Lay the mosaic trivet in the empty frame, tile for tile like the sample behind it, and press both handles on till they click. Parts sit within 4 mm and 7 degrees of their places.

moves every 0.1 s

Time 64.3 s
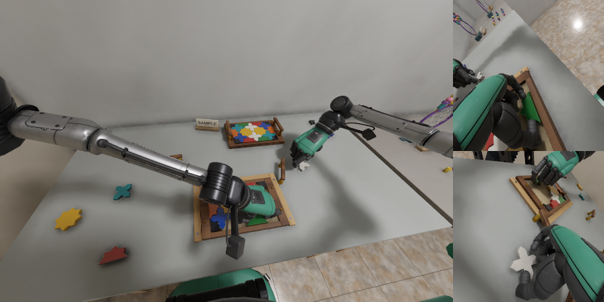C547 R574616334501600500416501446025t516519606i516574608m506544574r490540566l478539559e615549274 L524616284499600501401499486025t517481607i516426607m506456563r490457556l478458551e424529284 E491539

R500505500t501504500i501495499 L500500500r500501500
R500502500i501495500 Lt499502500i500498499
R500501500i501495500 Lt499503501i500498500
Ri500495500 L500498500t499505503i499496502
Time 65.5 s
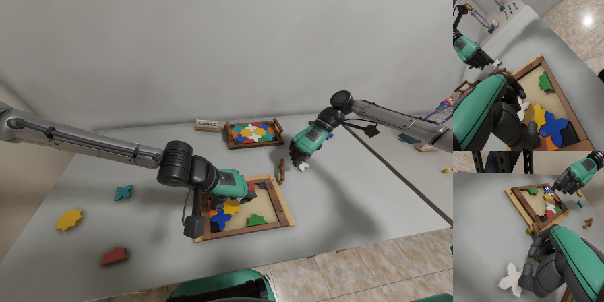C547 R567608329501600500418501442004t517532604i519558605m507544571r490540563l479539557e617547272 L504605291500600501403500476027t516482608i516424608m507457573r490460565l478461559e406519273 E491539

R491496493t500500502i500498503 L489499504t500501498i500499499r499500500
Rt500503501 Lm500500501r500500501l500500501
Rt500504500i501495500
Rt500505500i500495500 Lr500500501
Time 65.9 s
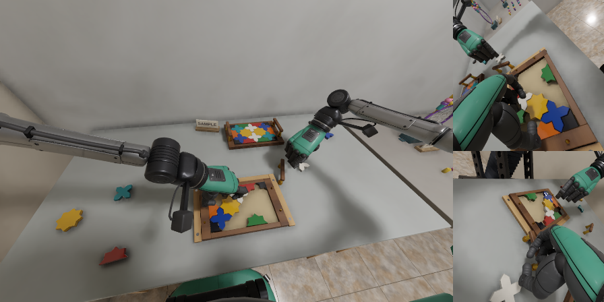C547 R564607327501600499419500441002t517533607i519556608m507544574r490540566l479539559e617546271 L501605292500600501403500474028t516483607i516423608m506457574r490460566l478461560e403519271 E491539

Ri500495500
Rt500503500
Rt500498500i499507500 L498499500
R502497502t500492501i499513499 L490498503500498500500
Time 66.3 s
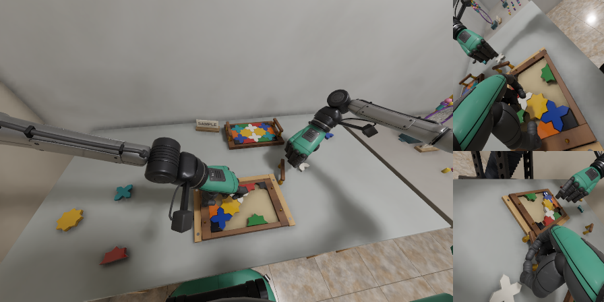C547 R565607327501600499419500441000t518537607i519553608m507544574r490540566l479539559e617546272 L501605293499600501403500475028t516483607i516423607m506457574r490460566l478461560e403519271 E491539

R505494503t499487501i498518499 L479496507500496500500
R507494506500501500500t499487500i498516499 L464493512500494500500
R509495508500502500500t499489501 L452490517500492500500
R510497509t499494500i499505500 L446489520500490500500
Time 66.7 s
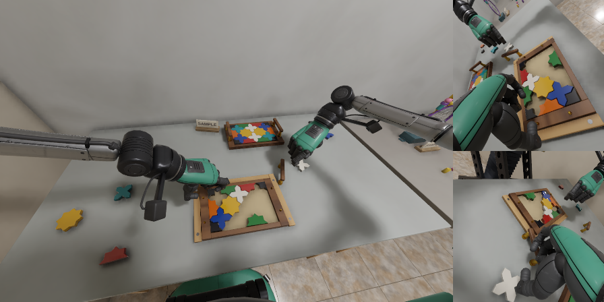C547 R568605330501600499418500442021t517522607i517573607m507544574r490540566l479539559e617546272 L486602298500600501406500466028t516483607i516423607m506457574r490460566l478461560e392519261 E491539

R511500509501502500500t500497499 L443489520500490500500e466515456
R512505509 L442488520500490501500
R511510508500501500500 L441488520499490501500
R508516507500501500500 L441488521499490501500
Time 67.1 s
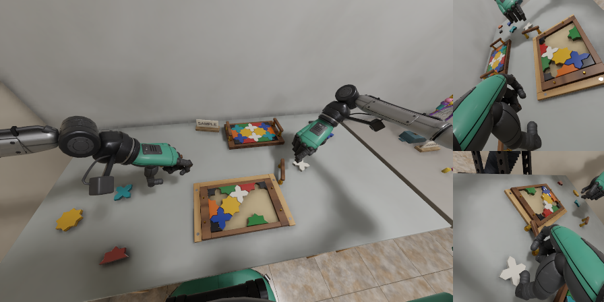C547 R572607333500600500417500444025t517519606i516574607m507544574r490540566l479539559e616547273 L461597306500600500412500452028t516483607i516423607m506457574r490460566l478461560e379525242 E491539

R506520505 L441489522500489501500
R503514502 L444489520500490501500e491506475
L448489518500491501500e494503482
L460491514500493500500e496502489
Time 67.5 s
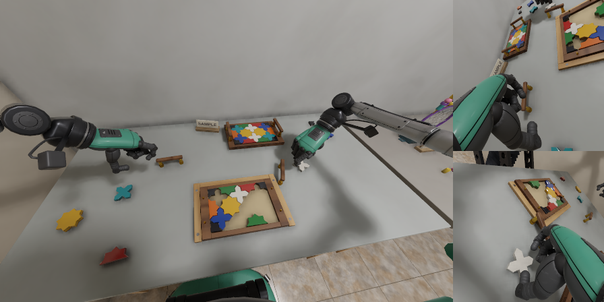C547 R574613335500600500417500444025t517519606i516574607m507544574r490540566l479539559e615549274 L437593315499600500420499440028t516483607i516423607m506457574r490460566l478461560e375529230 E491539

L473495510500495500500e498502494
L486497506500497501500e500500498
hold
hold
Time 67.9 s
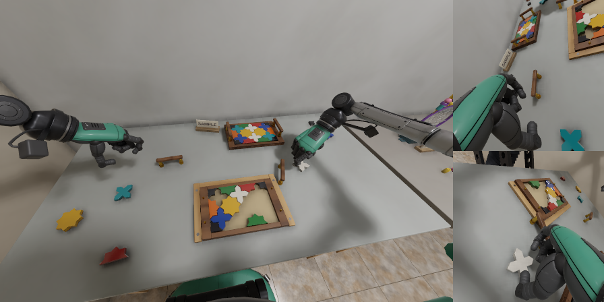C547 R574613335500600500417500444025t517519606i516574607m507544574r490540566l479539559e615549274 L429591317499600500423499436028t516483607i516423607m506457574r490460566l478461560e375530229 E491539

hold
hold
R500506500
R501512500
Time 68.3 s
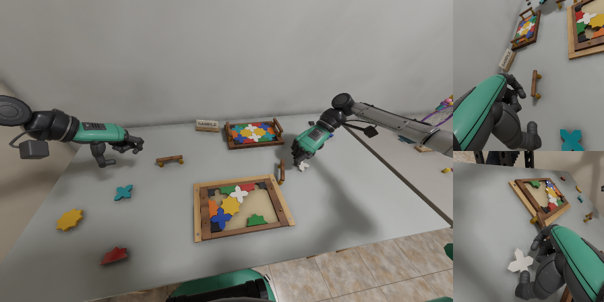C547 R574614335500600500417500444025t517519606i516574607m507544574r490540566l479539559e615549274 L429591318499600500423499436028t516483607i516423607m506457574r490460566l478461560e375530229 E491539

R501513500
R500510500t500502500i500497500
R500505500t500504500i500495500
R500502500t500504500
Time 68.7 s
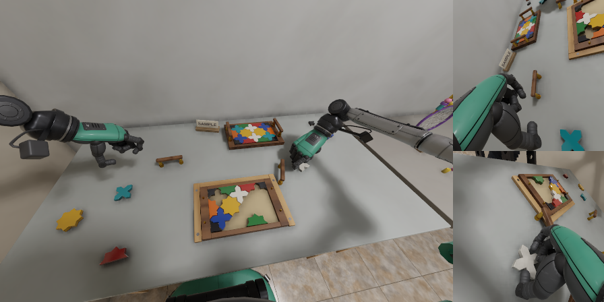C547 R574618335500600500417500444022t517521606i517572607m507544574r490540566l479539559e614551275 L429591317499600500423499436028t516483607i516423607m506457574r490460566l478461560e375530229 E491539

Ri500495500
Ri500495500
Rt501503500i501495500
R500499500t500502500i500501500
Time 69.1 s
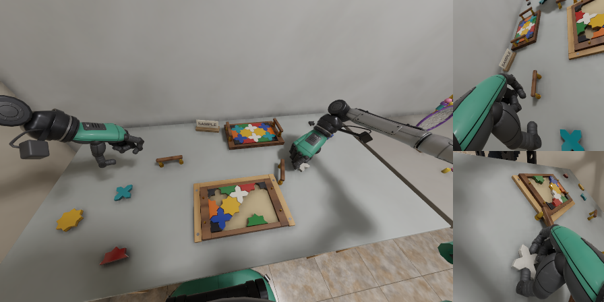C547 R574618335500600500417500444017t517523606i517567608m507544574r490540566l479539559e614551275 L429591317499600500423499436028t516483607i516423607m506457574r490460566l478461560e375530229 E491539

R500493500t500502499i500497499m500500499
R499486499t500505498i501494497m500500497r500500497l500500498
R492480493500499500500t501508497i502490496
R483476485500497500500m500500497r500500497l501500497
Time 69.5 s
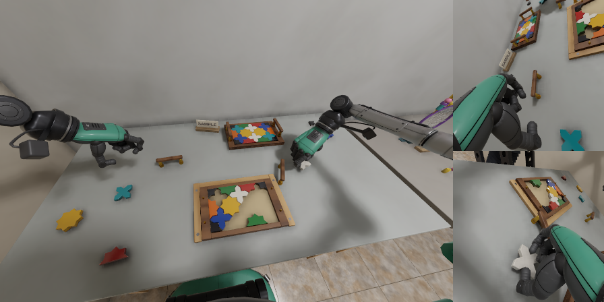C547 R573613334500600500417500444016t517524607i517568608m507544572r490540564l479539558e615549274 L429591317499600500423499436028t516483607i516423607m506457574r490460566l478461560e375530229 E491539

R471477476500495500500t500509497i502489496m500500497r500500497l501501497
R461481468500493500500m500500497r500500497
R455488463499492500500m500500497r500500497l500500498e503494497
R452494461499492500500m500500497r500500497l500500498
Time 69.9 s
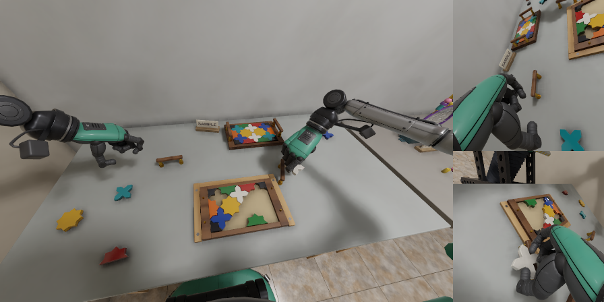C547 R557605321501600500423501436016t517524607i517567608m507544569r490540561l479540555e617546271 L429591318499600500423499436028t516483607i516423607m506457574r490460566l478461560e375530229 E491539

R452497460499492500500
R452499460500491501500m500500497r500501497l500501498
R452501461500491501500
R452503461499492501500m500500497l500501498
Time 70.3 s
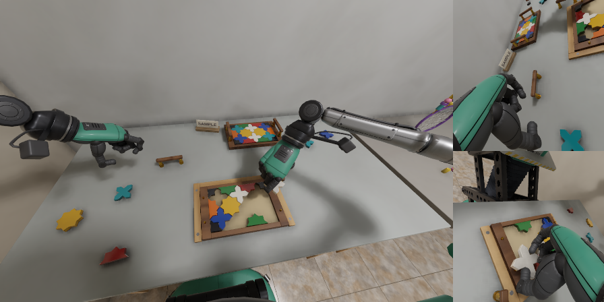C547 R536605304501600501432501427016t517524607i517567608m507544565r490541557l479541552e615548274 L429591317499600500423499436028t516483607i516423607m506457574r490460566l478461560e375530229 E491539

R453507462499492501500e484509519
R457511465500493500500m500501498r499501499l500501499e480509521
R467513473500494500500
R478513481500496501500
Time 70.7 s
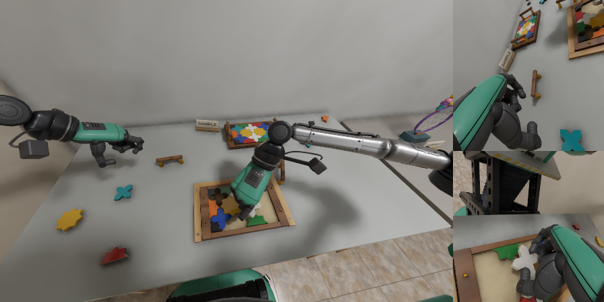C547 R518609289501600500440501420017t517524607i517567608m507545563r490542556l478542551e607553282 L430591317499600500423499436028t516483607i516423607m506457574r490460566l478461560e375530229 E491539

R489509490
hold
hold
hold
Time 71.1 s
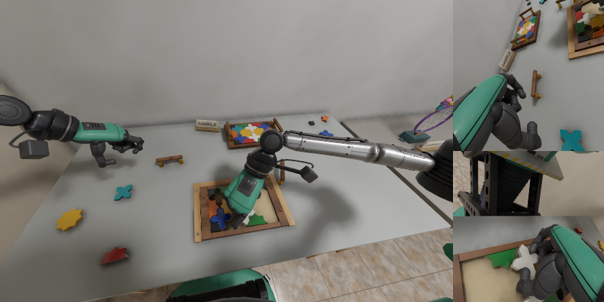C547 R515611287501600500441501419017t517524607i517567608m507545563r490542556l478542551e605554284 L429591317499600500423499436028t516483607i516423607m506457574r490460566l478461560e375530229 E491539

hold
R500502501500498500500
R500504501500497500500
R500507501
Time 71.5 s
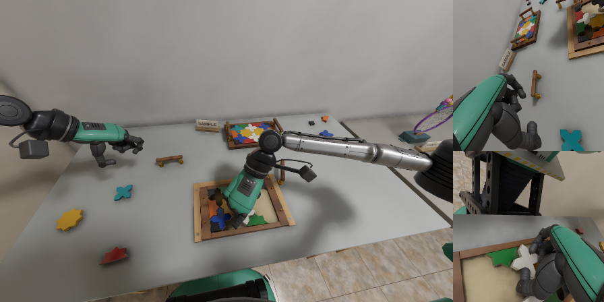C547 R515612287500600500443501418017t517524607i517567608m507545563r490542556l478542551e604555284 L429591317499600500423499436028t516483607i516423607m506457574r490460566l478461560e375530229 E491539

R500509500500499500500
R500507500
R500504500t500507497i501492496r500501500
R500503500t500503499i500497499
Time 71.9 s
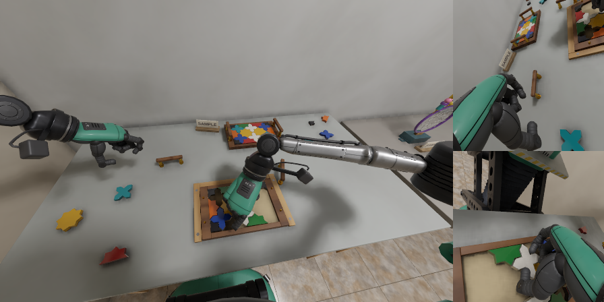C547 R515615287500600500444501417017t517524607i517567608m507545563r490542556l478542551e604556284 L430591317499600500423499436028t516483607i516423607m506457574r490460566l478461560e375530229 E491539

Rt500499500i500501500r500499500
Rt500498500r500499500
Rt500497500i500503500
Rt500497500i500504500m500500501
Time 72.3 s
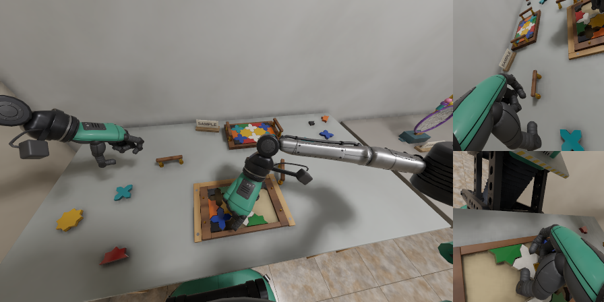C547 R515616287500600500444501417019t517522607i517568608m507545563r490542556l478542551e604556284 L429591317499600500423499436028t516483607i516423607m506457574r490460566l478461560e375530229 E491539

R501497501500501500500m500499505r500498503l500499501
R506485508500508500500t499494500i499507499m500498507r500499506l501498505
R514473518500517500500t499496499m500498508l500498504
R523473530500529500500m500500506r500500503l501498504
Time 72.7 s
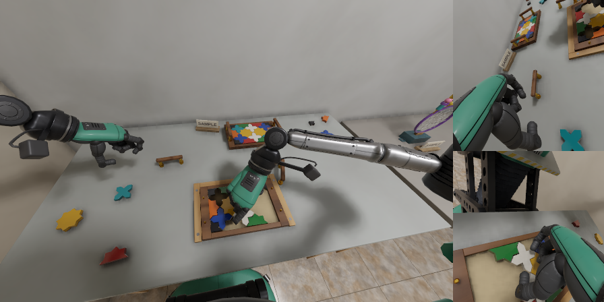C547 R518610291501600500434501425027t516517607i517575608m507543569r490540561l479540555e608553281 L430591317499600500423499436028t516483607i516423607m506457574r490460566l478461560e375530229 E491539

R531480540500538500500m500501504r500500502l501498503
R536488547500544501500m500501503r500500502l501499503
R538491549500547501500r500500502
R538486550500547500500r500500502
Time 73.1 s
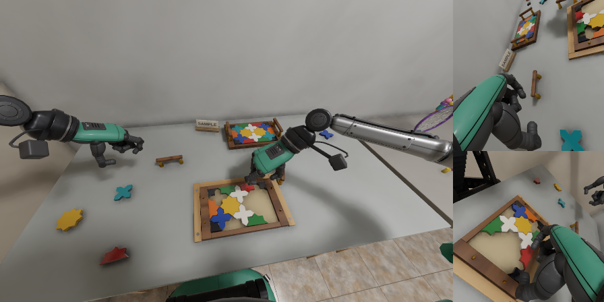C547 R533603310500600500402500480028t516517606i516577607m507544574r490540564l479538558e620546266 L429591317499600500423499436028t516483607i516423607m506457574r490460566l478461560e375530229 E491539

R538478550500547500500r500500502l500501501
R536476548501546500500
R533477544501542500500l500501501
R526482535501533500500l500500501
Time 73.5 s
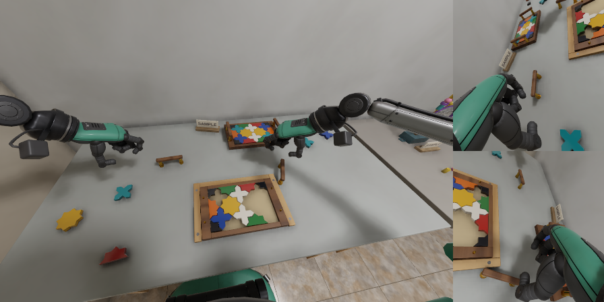C547 R549594331500600500411500546028t516517606i516577607m507544574r490540566l479539559e624541258 L429591317499600500423499436028t516483607i516423607m506457574r490460566l478461560e375530229 E491539

R518488524500523500500
R508494513500511500500
R502498504501503499500
hold
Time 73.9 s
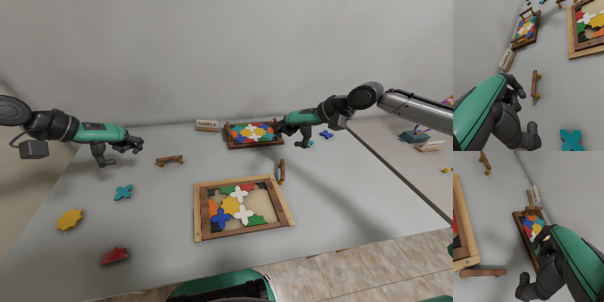C547 R554591338500600500423500564028t516517606i516577607m507544574r490540566l479539560e625540257 L429591317499600500423499436028t516483607i516423607m506457574r490460566l478461560e375530229 E491539

hold
R500500499500500500500
B499496501
R499500500 B497489504
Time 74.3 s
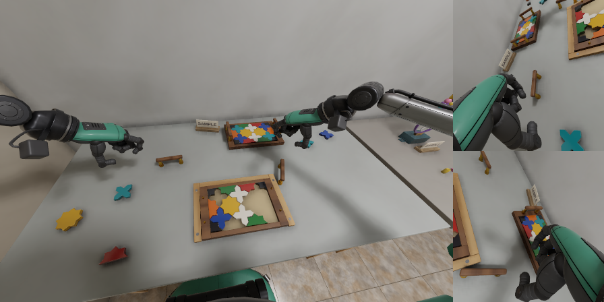C547 R554591338500600500423500564028t516517606i516577607m507544574r490540566l479539560e625540257 L430591317499600500423499436028t516483607i516423607m506457574r490460566l478461560e375529229 E491539

B496480507
L503498499 B494473510
B493466512
B491460515
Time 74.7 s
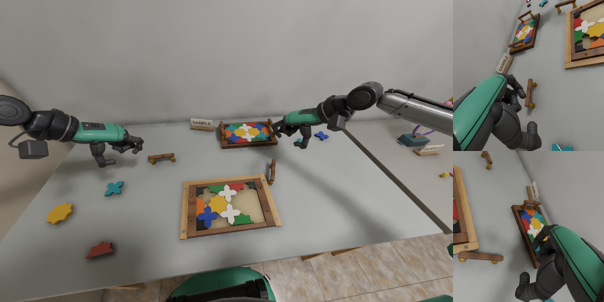C547 R553591338500600500423500564028t516517606i516577607m507544574r490540566l479539560e623540257 L430591317499600500423499436028t516483607i516423607m506457574r490460566l478461560e373530230 E491539

B490456517
B489452518
B489449518
B489448519
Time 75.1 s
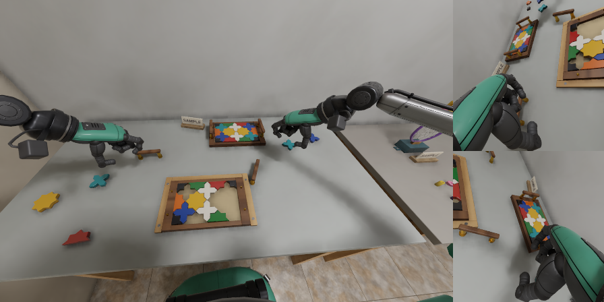C547 R553591338500600500423500564028t516517606i516577607m507544574r490540566l479539560e622540257 L429591317499600500423499436028t516483607i516423607m506457574r490460566l478461560e372530230 E491539

B489448519
B489449519
B490451518
B490455517
